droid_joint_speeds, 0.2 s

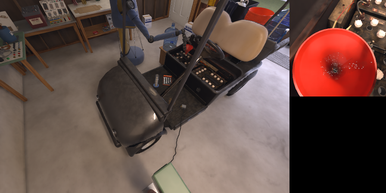R joints 42 15 -16 72 -2 -80 129, 1096 -371 655, 52 -29 -80, -48 -88 1, 152, tips 0 -111 164, 15 106 168, -15 106 168. Torso joints 515. Base. Camera 685 -2346 1822, -10 58 -81, 99 16 0

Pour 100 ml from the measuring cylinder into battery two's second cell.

[0.00, 0.00, 0.00, 0.00, 0.00, 0.00, 0.00, 0.00, 0.000, 0.006, 0.002, 0.000, 0.000, 0.000, 0.000, 0.000, 0.000, 0.000, 0.000, 0.000, 0.00]
